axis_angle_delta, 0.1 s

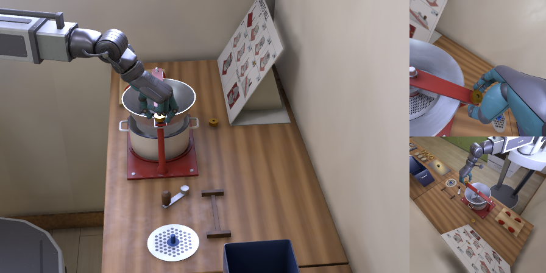R 642 -258 196, -1 1 -100, 92 -39 -2, 36, tips 15 22 122, 24 73 123, 6 73 123, -9 31 78, -18 32 70. Base. Camera 460 -1678 1142, 17 80 -58, 98 -21 0

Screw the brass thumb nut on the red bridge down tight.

position: 0.1 -0.2 0.1; rotation: -0.01 -0.04 1.00 27.5; gripper: 3.7; thumb: 0.0 0.0 0.0; index: 0.0 -0.1 0.0; middle: 0.0 0.0 0.0; ring: 0.0 0.0 -0.1; little: 0.0 0.0 0.0
base: 0.0 0.0 0.0
